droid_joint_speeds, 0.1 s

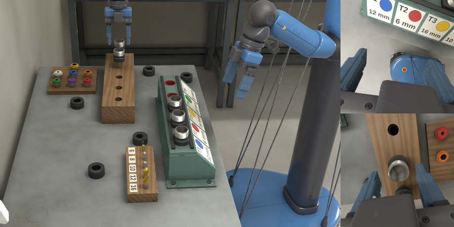R joints 5 35 60 10 -95 -84, 645 -222 183, 3 17 -98, 99 -17 0, 58. L joints 10 -13 135 0 -106 -10, 381 269 243, 28 5 -96, 0 -100 -5, 94. Torso joints 837. Base. Camera 886 1424 947, -22 -81 -54, -97 24 4

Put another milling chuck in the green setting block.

[-0.01, 0.00, -0.31, 0.00, 0.32, 0.04, 0.38, 0.01, 0.00, 0.00, 0.01, 0.00, -0.01, 0.00, 0.000, 0.000, 0.000, 0.00]
